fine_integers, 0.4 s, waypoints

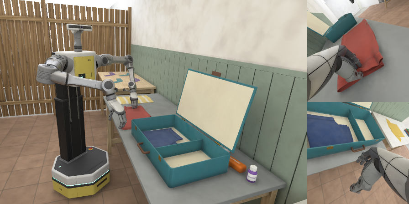R 709 -303 183, -26 0 -97, 97 0 -26, 79, tips 11 3 134, 25 99 135, 7 98 135, -11 100 132. L 364 369 19, 4 -4 -100, -76 65 -5, 17, tips 16 -34 135, 24 -67 135, 6 -67 135, -11 -65 132. Base. Camera 1449 -1189 685, -46 84 -30, 87 49 5
70945,-30288,18276,-20873,-20806,2750,7928,1083,303,13363,2506,9853,13545,657,9848,13533,-1129,9952,13154,36446,36899,1901,-13050,28379,-746,1676,1578,-3412,13489,2431,-6688,13544,600,-6729,13471,-1104,-6511,13193,0,0,0

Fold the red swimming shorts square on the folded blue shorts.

70949,-30202,18307,-20876,-20809,2628,7948,1055,318,13363,2500,9834,13546,651,9908,13540,-1126,9966,13154,36751,36733,1460,-13219,28324,-507,0,1681,-4125,13411,2467,-6150,13556,608,-6025,13499,-1103,-5643,13130,15,12,-4
